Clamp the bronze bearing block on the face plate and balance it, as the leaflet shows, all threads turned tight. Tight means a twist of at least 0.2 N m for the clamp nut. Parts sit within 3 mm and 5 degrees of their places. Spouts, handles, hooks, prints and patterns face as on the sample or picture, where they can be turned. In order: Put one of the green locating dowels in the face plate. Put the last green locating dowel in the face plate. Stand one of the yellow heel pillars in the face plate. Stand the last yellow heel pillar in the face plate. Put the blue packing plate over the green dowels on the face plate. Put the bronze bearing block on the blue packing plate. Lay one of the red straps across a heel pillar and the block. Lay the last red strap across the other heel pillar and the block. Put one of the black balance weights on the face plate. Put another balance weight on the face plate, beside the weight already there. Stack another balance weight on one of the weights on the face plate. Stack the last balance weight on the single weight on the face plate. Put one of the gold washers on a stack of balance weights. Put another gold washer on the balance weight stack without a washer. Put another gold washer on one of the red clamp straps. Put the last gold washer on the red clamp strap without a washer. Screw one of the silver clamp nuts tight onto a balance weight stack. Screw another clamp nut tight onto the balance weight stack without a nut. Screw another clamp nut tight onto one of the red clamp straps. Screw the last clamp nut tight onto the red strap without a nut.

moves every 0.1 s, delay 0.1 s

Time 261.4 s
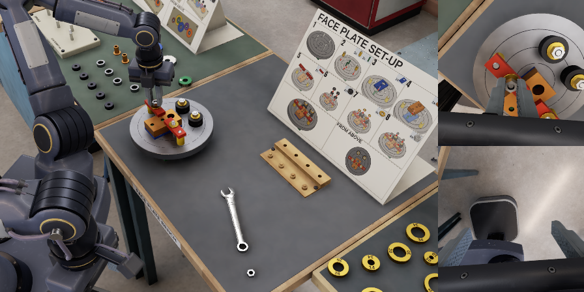C545 R448686355500600500464500407110e370632354 L453733529500600500595500469015e380648528

L499500499500562500500
L499500499500562501500e497531527
L499500499500562501500
L499500499500563500500e500534525
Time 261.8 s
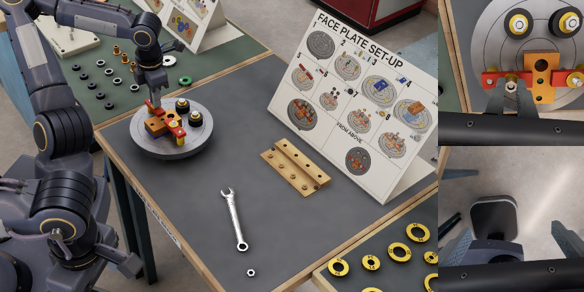C545 R448686355500600500464500407110e370632354 L453733529500600500526500403015e377663542

L499500499500562500500e502535524
L499500499500561500500
L499500499500561500500e505532518
L499500499500563500500e507533518
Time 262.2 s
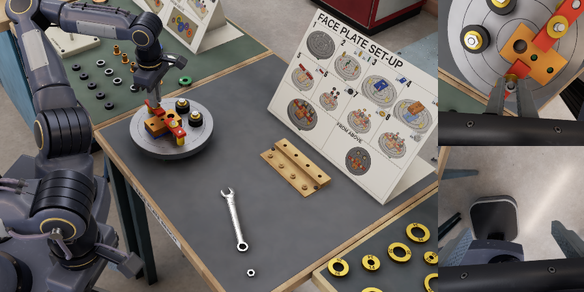C545 R448686355500600500464500407110e370632354 L453733529500600500440500420015e378676550

L499500499500561500500
L499500499500561500500e505517508
L499500499500560500500e502505502
L499500499501561500500e501502501
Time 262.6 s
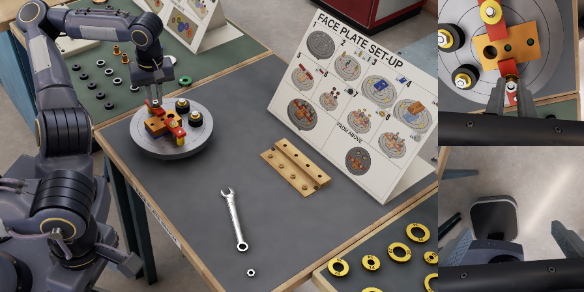C545 R448686355500600500464500407110e370632354 L453733529500600500401500485015e380684554

L499500499500561500500e500500500
L499500499500562500500e499498499
L499500499500560500500e500500500
L499500499500549500500e499498499
